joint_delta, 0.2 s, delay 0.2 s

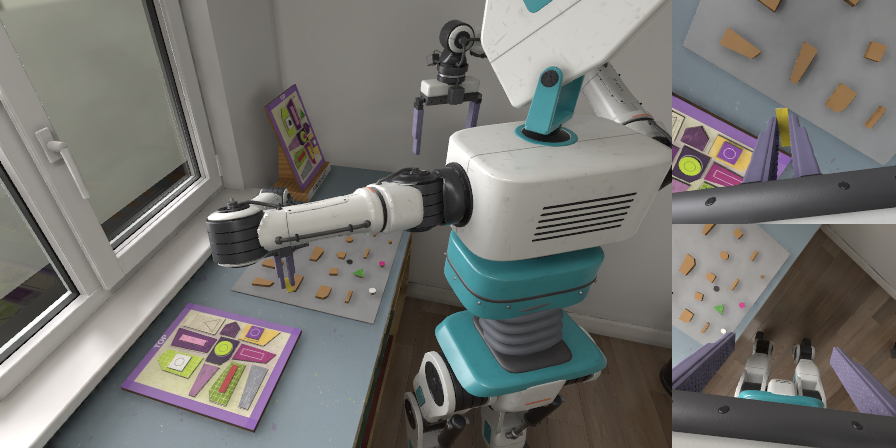R joints 117 6 -85 87 -63 98 -95, 371 40 1151, 0 0 -100, 0 -100 0, 128. L joints 69 103 -92 118 -97 68 27, 277 486 857, 0 0 -100, 17 -99 0, 14. Torso joints 390. Base. Camera -491 485 1590, 80 -14 -59, -21 -98 -4

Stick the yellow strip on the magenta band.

R501499500499500501500500 L483625446481531429590496 B500500500
